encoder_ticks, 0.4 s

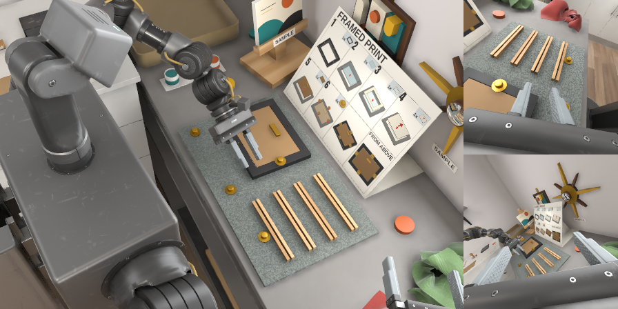R joints -23 75 23 119 -23 29 -92, 470 -363 340, 55 82 -14, 77 -57 -27, 110. L joints 65 51 -96 107 -26 10 -127, 466 140 81, 7 -80 -59, -100 -9 0, 32. Torso joints 754. Base. Camera 4 -521 1165, 32 51 -80, 85 -52 0
1792,2904,2313,3403,1785,2377,997,110,2785,2630,955,3263,1757,2163,599,32,754,0,0,2048

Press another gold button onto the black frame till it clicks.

1794,2906,2310,3402,1786,2376,999,110,2713,2692,922,3385,1840,2051,567,32,753,0,0,2048
